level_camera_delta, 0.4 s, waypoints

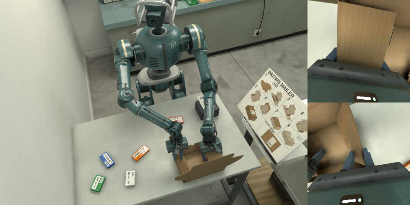R 43 1212 635, 5 97 -24, -98 1 -20, 28. L 238 1260 652, 19 95 -23, -97 14 -19, 85. Base. Camera 1284, -6 76 65, 100 8 0

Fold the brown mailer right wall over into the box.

R501510508502499504492 L499504499500500500501 B500500500
